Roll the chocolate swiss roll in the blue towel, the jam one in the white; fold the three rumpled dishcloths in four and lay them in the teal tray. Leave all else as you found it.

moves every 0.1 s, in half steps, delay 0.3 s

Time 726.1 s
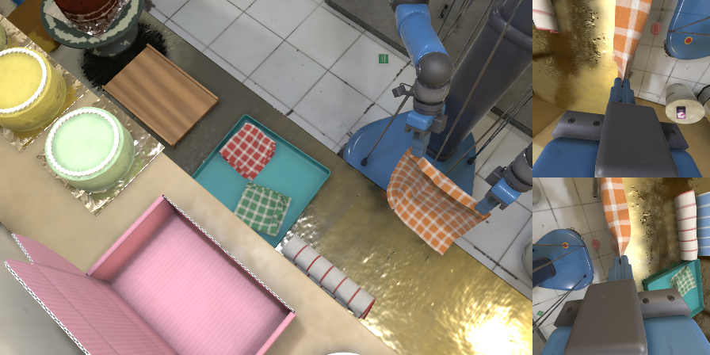C570 R585768357502587450431465436002e586747459 L619769321477595478569532565002e681745387

R502560504514502484500 L502560502514502484500
R500554500512502486500 L500554500512502486500
R500548500510502488500 L498548500510502488500
R500538500510502492500 L496538498508502490500
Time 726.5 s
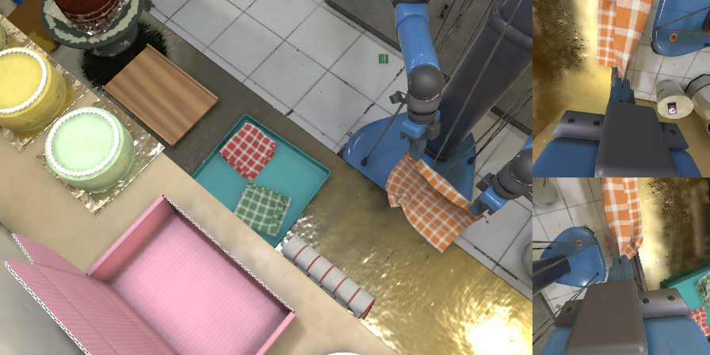C570 R588781360511591459427479435002e587746461 L620782323487598489573517566002e681745387

R500528500508500494500 L498528498506502492500
R500516500504500496500 L500514498504500496500
L500504498
hold
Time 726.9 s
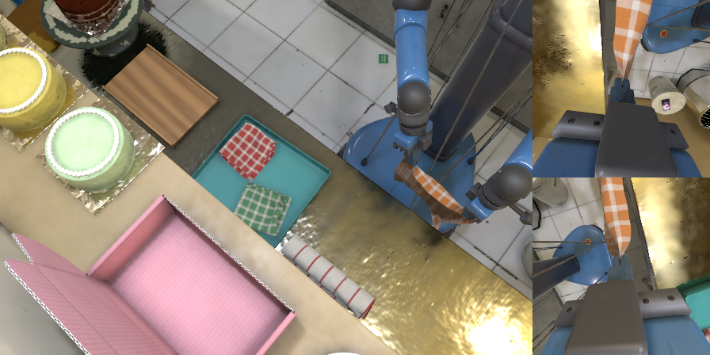C570 R588791360518592466425490434002e588747458 L620792323496600496575506566002e678746382

hold
hold
hold
hold
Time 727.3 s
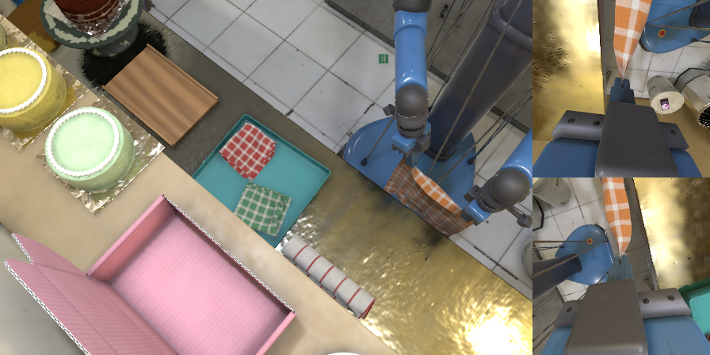C570 R588792360519592467425492434002e588747458 L620794322497600497575505566002e676747381

hold
hold
hold
hold
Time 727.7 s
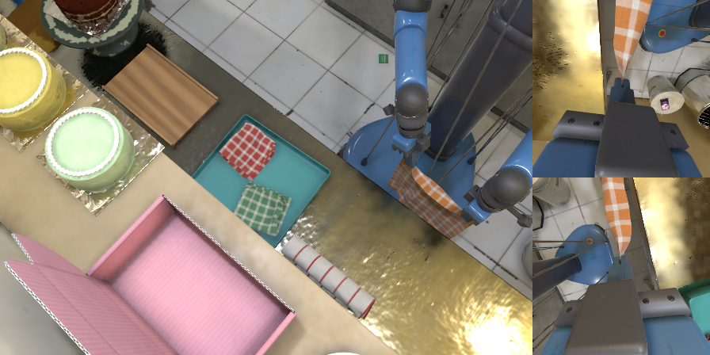C570 R588792360519592467425492434002e588747458 L620794322497600497575505566002e677747381

hold
hold
hold
hold
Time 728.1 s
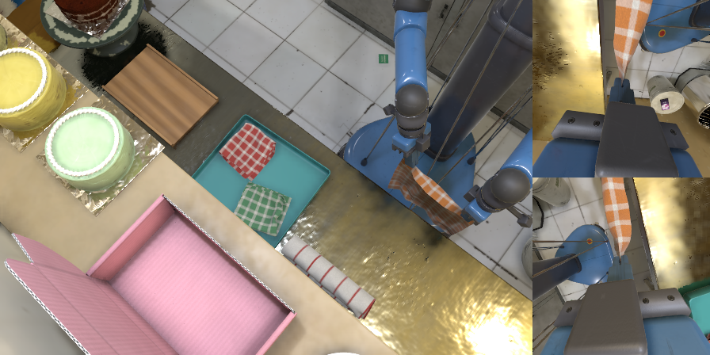C570 R588792360519592467425492434002e588747458 L620793322497600497575505566002e677747381

hold
hold
hold
hold
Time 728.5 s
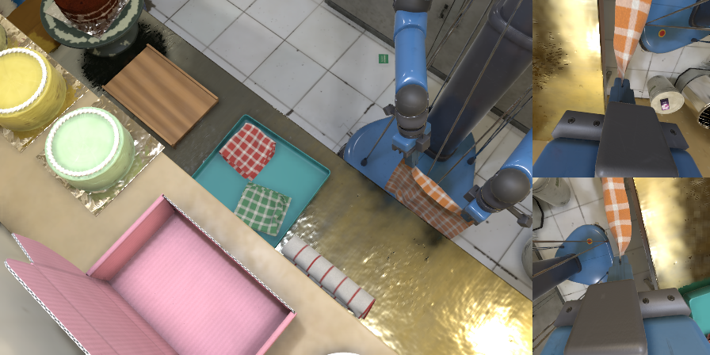C570 R588792360519592467425492434002e588747458 L620793322497600497575505566002e677747381

hold
hold
hold
hold
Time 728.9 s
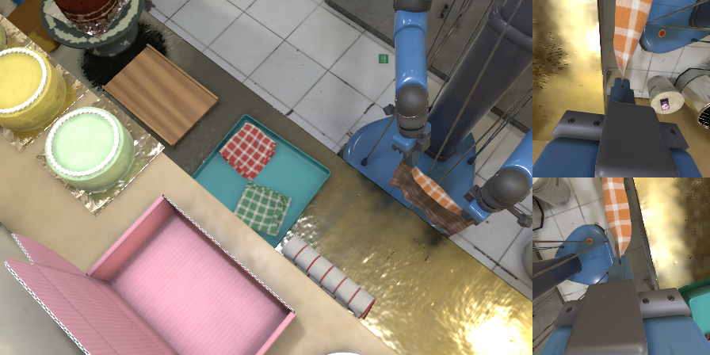C570 R588792360519592467425492434002e588747458 L620793322497600497575505566002e677747381

hold
hold
hold
hold
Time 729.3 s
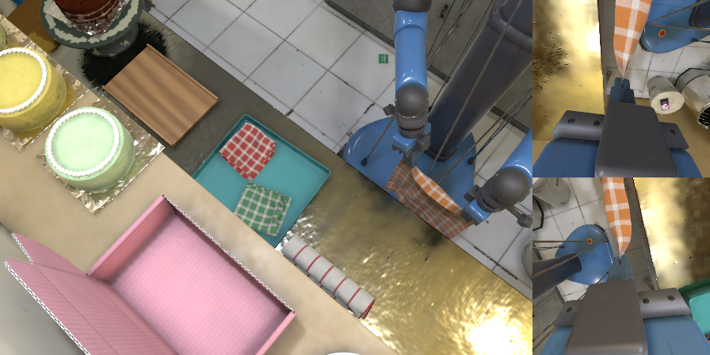C570 R588792360519592467425492434002e588747458 L620793322497600497575505566002e677747381

hold
hold
hold
hold
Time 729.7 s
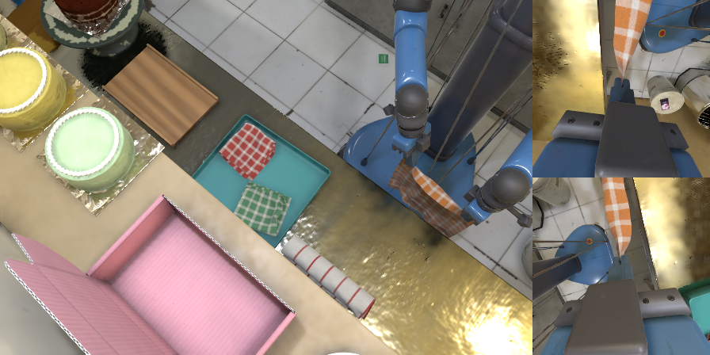C570 R588792360519592467425492434002e588747458 L620793322497600497575505566002e677747381

hold
hold
hold
hold
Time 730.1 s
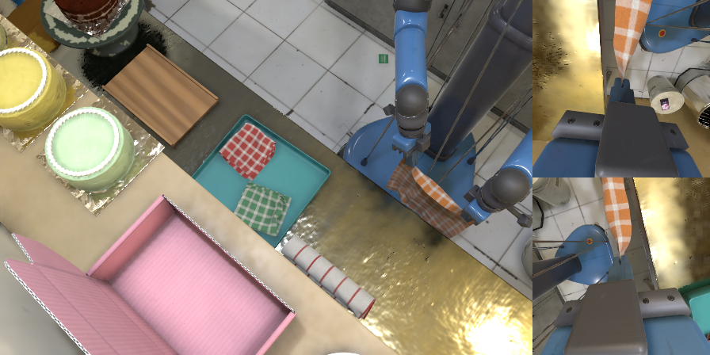C570 R588792360519592467425492434002e588747458 L620793322497600497575505566002e677747381

hold
hold
hold
hold
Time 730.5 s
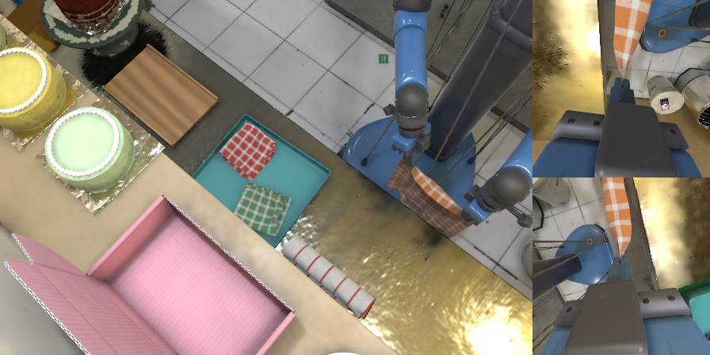C570 R588792360519592467425492434002e588747458 L620793322497600497575505566002e677747381

R494510498502500498500 L496510498502500498500
R490522496502500496500 L492522492504500496500
R484532490504500496500 L486530486504502496500
R478534486504500496500 L482534482504500496500
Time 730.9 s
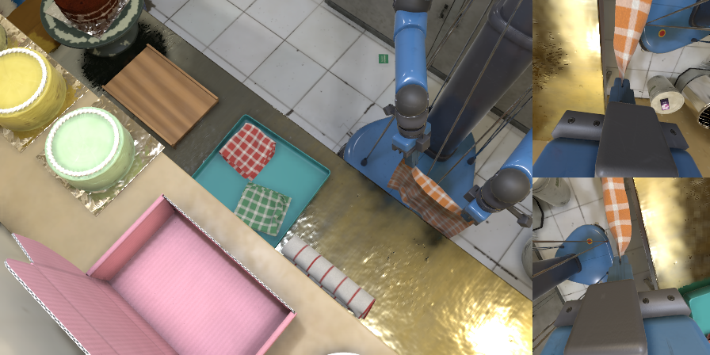C570 R587792360519592467425492434002e588747458 L620794322497600497575505566002e677747381

R474530484502500496500 L478530480504500496500
R474522480502500498500 L476522478
R472516478 L474514476
R468510476 L470510474
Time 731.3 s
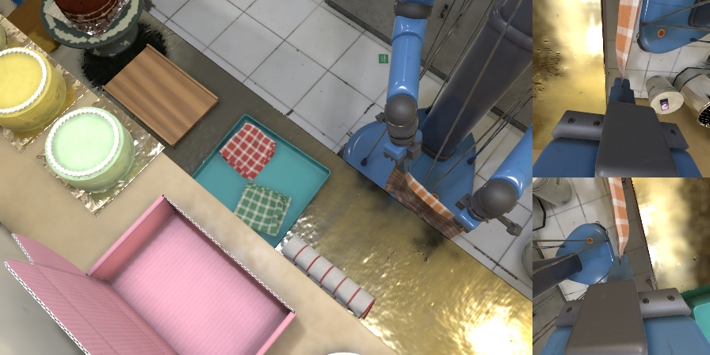C570 R583799357522593469425496434002e588748454 L616801319500600500575500566002e673748377

R468506472 L468506470
R466504468 L466504468
R466502468 L466502468
R466500470 L466500470
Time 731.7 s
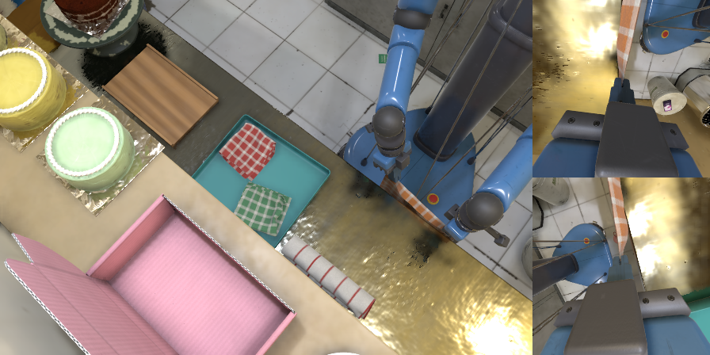C570 R577803352523593470425497434002e587748447 L610804314500600501575499566002e667748371

R466498472 L466498470
R466496472 L466496470
R466494470 L466494472
R466494470 L468494472
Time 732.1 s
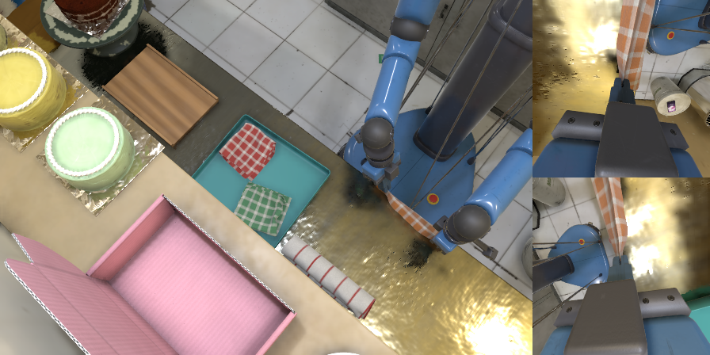C570 R569803345523593470425497434002e584748439 L602804307500600501575499566002e660748364

R468492472 L468492470
R468492472 L468490470
R468488472 L468486472
R470482472498500502500 L470484474498500502500
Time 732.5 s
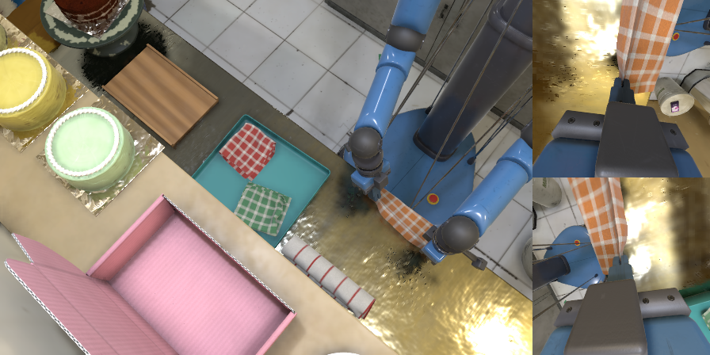C570 R562802339523593470425497434002e581748431 L595803300500600501575499566002e653747357

R470478474 L470480474496500502500
R470476474498500504500 L470476474496500502500
R470476474496502504500 L470474472498500504500
R472476474 L472476474498500504500
